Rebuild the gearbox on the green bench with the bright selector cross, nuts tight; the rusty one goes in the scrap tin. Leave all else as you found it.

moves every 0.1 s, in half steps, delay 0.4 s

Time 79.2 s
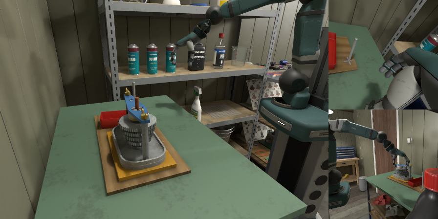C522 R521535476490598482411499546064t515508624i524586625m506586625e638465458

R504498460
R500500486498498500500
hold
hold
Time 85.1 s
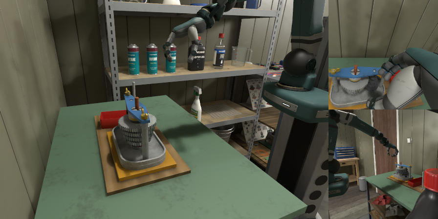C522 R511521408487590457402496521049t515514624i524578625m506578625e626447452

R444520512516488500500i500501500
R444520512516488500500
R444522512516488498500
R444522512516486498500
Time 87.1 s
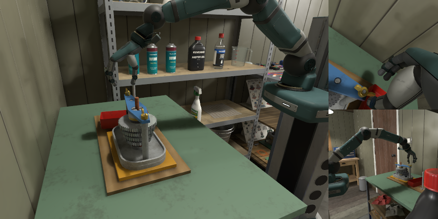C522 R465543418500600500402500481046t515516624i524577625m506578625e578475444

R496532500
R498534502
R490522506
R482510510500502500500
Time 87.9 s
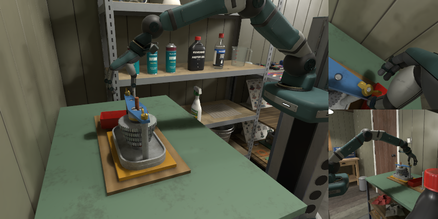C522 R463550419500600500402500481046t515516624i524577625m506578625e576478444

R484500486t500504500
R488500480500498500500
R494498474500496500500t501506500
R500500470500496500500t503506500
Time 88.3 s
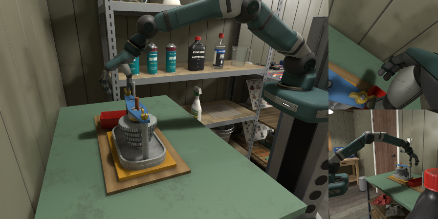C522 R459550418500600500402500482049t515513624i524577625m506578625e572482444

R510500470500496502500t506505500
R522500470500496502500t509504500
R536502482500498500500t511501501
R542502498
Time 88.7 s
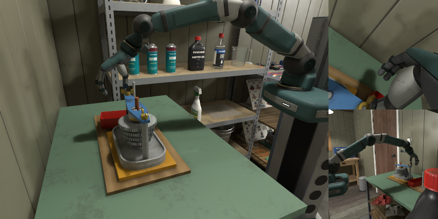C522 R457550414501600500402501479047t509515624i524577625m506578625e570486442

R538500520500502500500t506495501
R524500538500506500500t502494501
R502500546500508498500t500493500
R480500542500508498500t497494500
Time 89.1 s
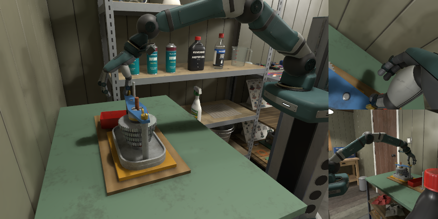C522 R462550410500600500403500476040t516523624i524577625m506578625e573482441

R462500524500504500500t495495500
R456500506t493497500
R460500482500498500500t493501500
R472500464500496500500t495505499
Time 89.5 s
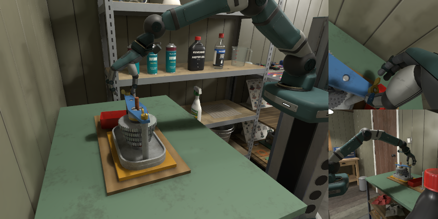C522 R465550417500600500402500480045t522517625i524577625m506578625e577476443

R494500454500494502500t498508499
R516500454500492502500t503508500
R536500466t508506501
R546500484500498500500t512501502
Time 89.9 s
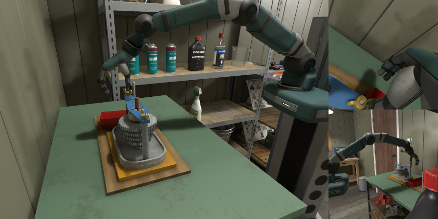C522 R457550417501600500402501481054t513509624i524577625m506578625e571484443

R544502510500502500500t512496502
R534502534500506500500t509492501
R510500548500508500500t505492501
R486500546500508500500t501493500
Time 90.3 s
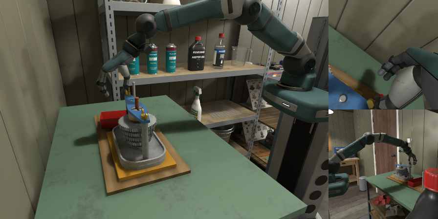C522 R461549410500600500403500476038t509524623i524577625m506578625e572483441

R466502532t498494500
R456500512500502500500t495496500
R458500490500500500500t494499500
R468500470500496500500t494505500
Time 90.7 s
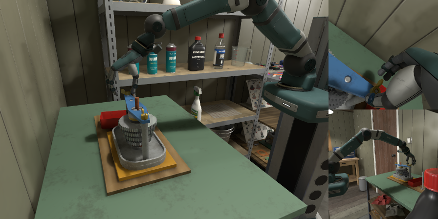C522 R465549416500600500402500480044t522518624i524577625m506578625e577476443

R488500456500494500500t497508500
R508498454500494502500t501510500
R512498468500496502500t507508500
R508500482t513504501
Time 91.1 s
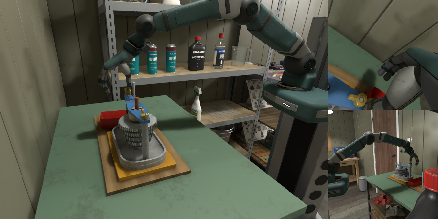C522 R457550418501600500402501481055t515508624i524577625m506578625e571483444

Rt511500501
Rt510499501
R504500500t507497501
R520500496500500500500t505496500
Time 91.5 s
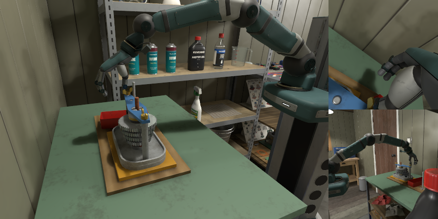C522 R458549411500600500403500477043t509519624i524577625m506578625e571486441

R536500494500498500500t503496500
R542500508500500500500t501495500
R534500526500502500500t499495500
R514498542500506500500t497495500
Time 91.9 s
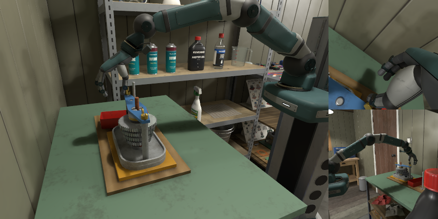C522 R459550410500600500403500477042t518520624i524577625m506578625e571485440

R494498546500508500500t496496500
R472500536500506500500t495497500
R460500518t494498500
R456500496t493500500
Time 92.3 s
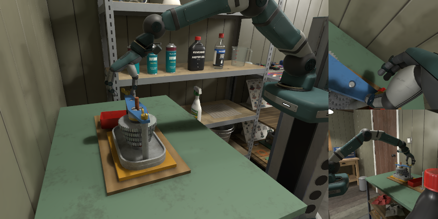C522 R466550413500600500403500478045t521517624i524577625m506578625e577477442

R462500476500498500500t494503500
R482500460500494500500t496506500
R502500452500492500500t499508500
R524498458500494502500t504507500
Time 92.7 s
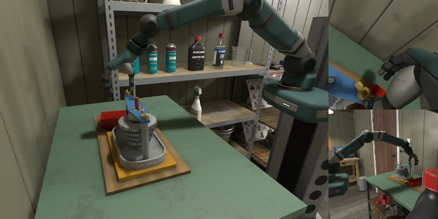C522 R460549419500600500402500482052t517511624i524577625m506578625e574480444

R540500472500496502500t510505501
R548500496t511499501
R544502520500502498500t511494501
R524502542500508498500t507492501
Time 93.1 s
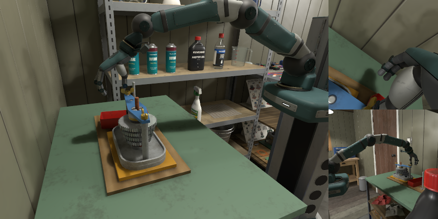C522 R457549412500600500403500477045t503517623i524577625m506578625e570487441

R502500550500508500500t503492501
R480500542500508500500t500494501
R464500526t497495500
R456502504t495498500
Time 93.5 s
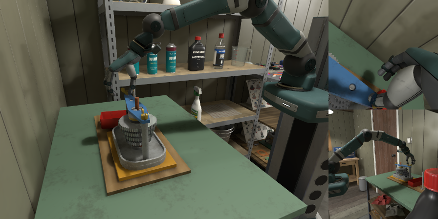C522 R466549412500600500403500477041t518521624i524577625m506578625e576478441

R458500482500498500500t494501500
R474500462500496502500t495506500
R496500452500494502500t498505499
R520498458500492500500
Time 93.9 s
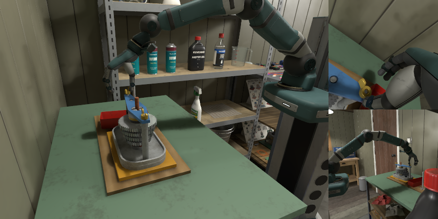C522 R461549419500600500402500482052t521511625i524577625m506578625e574479444

R536500472500494500500t501501500
R542498494
R542498514500502500500
R526498532500504500500t501500500
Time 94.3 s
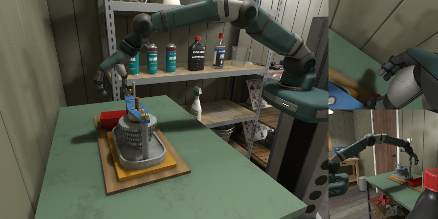C522 R457549411500600500402500478047t514516624i524577625m506578625e570487441

R508500544500506500500
R490500540500506500500
R480500528500506500500
R478500516
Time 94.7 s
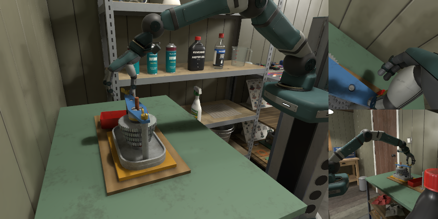C522 R465549412500600500403500477046t514516624i524577625m506578625e576478441

R486500508
R510500498
R530502488500498500500
R534500482500496500500
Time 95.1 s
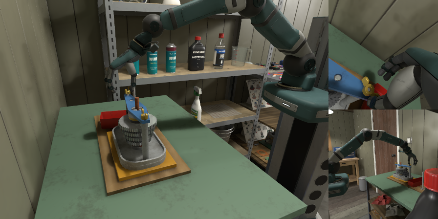C522 R463549419500600500402500481046t515516624i524577625m506578625e576477444

R526500482500496500500
R514500488
hold
hold
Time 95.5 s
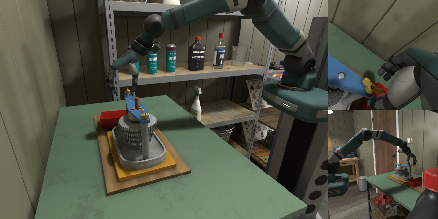C522 R466549418500600500402500480046t515516624i524577625m506578625e577476444

hold
R500502500t500512500i500488500m500488500
hold
R500502502t500511500i500489500m500488500
Rt500503499i500498499m500498499
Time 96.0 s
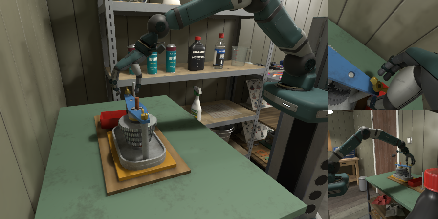C522 R469549416500600500402500479046t515516624i524577625m506578625e579473444

Rt500502500i500498500m500497500
Rt500502499i500498499m500498499
Rt500500501i500499500m500498500
Rt500503500i500496500m500495500
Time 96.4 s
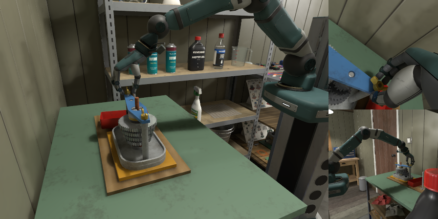C522 R469550416500600500402500479022t515528624i524565626m506565625e579473444

hold
Rt500505500i500496500m500496500
Rt500504500i500495500m500495500
Rt500501500m501500500
Rt500503499i499499499m500499499
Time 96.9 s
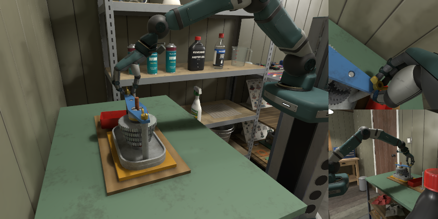C522 R469550416500600500402500479019t515529624i524564625m506563625e579473444

R502500500t501508498i499498499m500497498
Rt501511496i499496498m499494497
R500492500t501508498i499496499m500495499
R500482500i499495498m500495498
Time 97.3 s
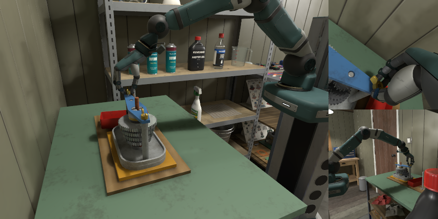C522 R468550416500600500402500479013t515532625i524560626m506559626e579473444

R504468500t500508498
R508458502
R524476508t500510497
R542510516
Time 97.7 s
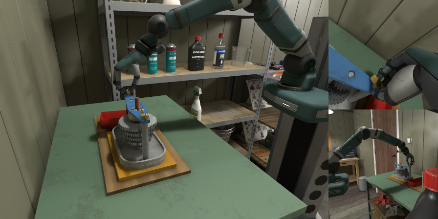C522 R469549416500600500402500479011t516534624i524561625m506559625e579473444

R558538520500502500500
R566554523
R570562525500502498500
R572566525
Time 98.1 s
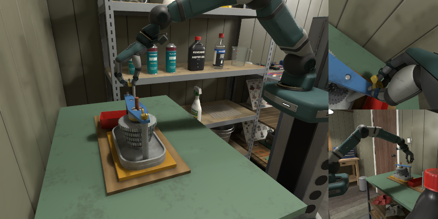C522 R471543417500600500402500479011t515533624i524560625m507558625e583470444

R574566527500502498500
R572564527
R566560525500502500500
R560556520
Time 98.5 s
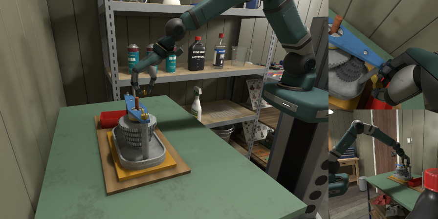C522 R485554422500600500402500480011t516533624i524560625m507559625e591463447

R552556518500502498500
R546560516
R534566512
R520572508
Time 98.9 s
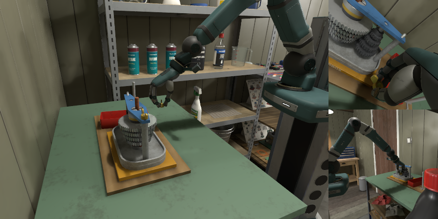C522 R500568427500600500402500482011t516533624i524560625m507559625e595459448

R510566504500500500500
R504554502
R502534500
R500518500
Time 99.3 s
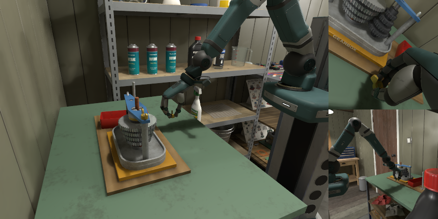C522 R510581431500600500401500483011t516533624i524560625m507559625e593461449

R498508500
R500504500
R500502500
hold
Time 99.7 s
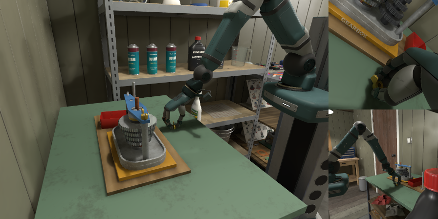C522 R512593431500600500401500483011t516533624i524560625m507559625e586466448

hold
R500502500t500506498i500497499m500498499
Rt500501500i500499500m500499500
Rt500498500i500502500m500502500
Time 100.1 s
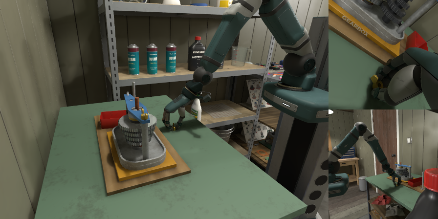C522 R511594431500600500401500483011t516533624i524560625m507559625e585467447

R500500500t500496500i500504500m500504500
R500498502t500492500i500508500m500510500
R500492502t500482500i500516500m500518500
R500474500t500486500i500513500m500514500
R500454500t500491500
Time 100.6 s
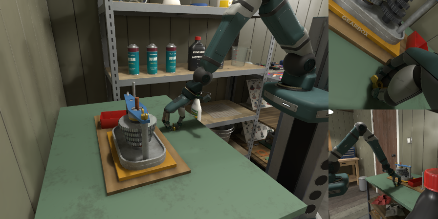C522 R511594431500600500401500483013t515533624i524561625m507560625e585467447

R502436500
R500426500
R496420494
R494418486500498500500
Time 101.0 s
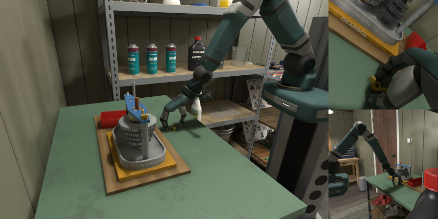C522 R511592431500600500401500483042t515519624i524575625m507575625e587465448

R488416472500494500500
R480418456500492500500
R474424442500490500500
R469432432500488500500
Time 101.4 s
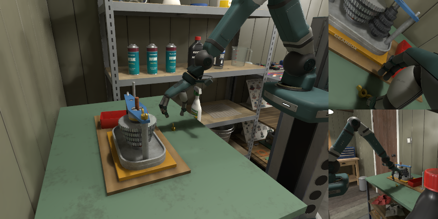C522 R511576431500600500401500483047t515516624i524577625m507577625e597458449

R465442422500486500500
R465450416500486500500
R463454412500486500500
R463456412500488500500
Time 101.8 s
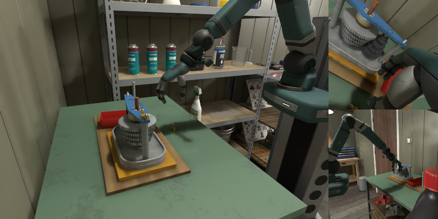C522 R507558422500600500403500477047t515516624i524577625m507577625e604454448

R463460412498488500500
R463460412498488502500
R465458414500488500500
R467460416500490500500
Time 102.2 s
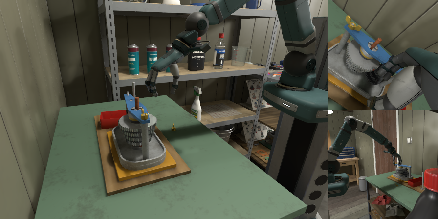C522 R499547405500600500406500467047t515516624i524577625m507577625e601457443

R469470424498492502500
R471480432498492502500
R476508444500494500500
R482534458500496500500
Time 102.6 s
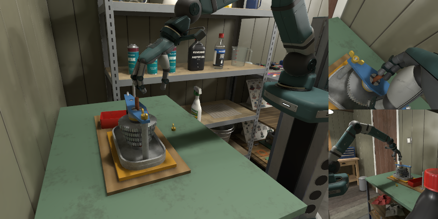C522 R491537386501600501409501459047t515516624i524577625m507577625e594463436

R490544476
R498540492
R502528500
R500512500
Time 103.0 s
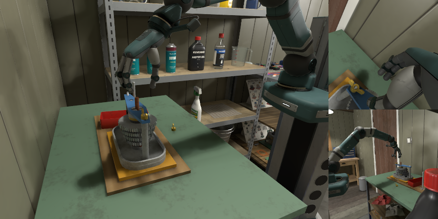C522 R485534371501600501411501454047t515516624i524577625m507577625e587472428

R500504500
hold
hold
hold
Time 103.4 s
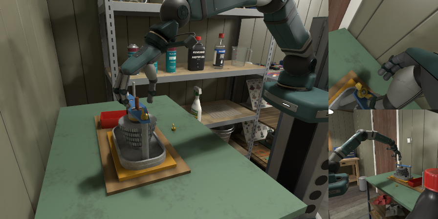C522 R484542368500600500412500453047t515516624i524577625m507577625e584475426

R502510498
R506522494500498500500
R504532496
R500534500
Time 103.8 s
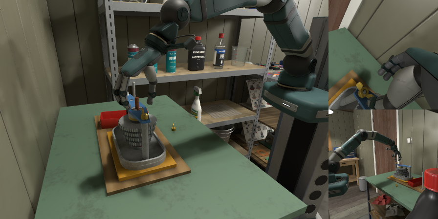C522 R484543368500600500412500453047t515516624i524577625m507577625e584475426

R490524506500502500500
R480508510
R478500506500502500500
R480500500
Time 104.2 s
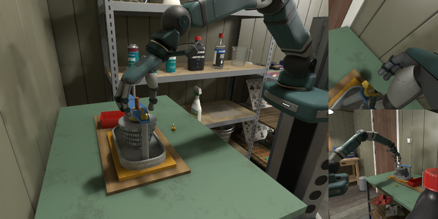C522 R485548367500600500412500452047t515516624i524577625m507577625e584476426

R482500494
R482500490
R484500486t499504500
R488500480
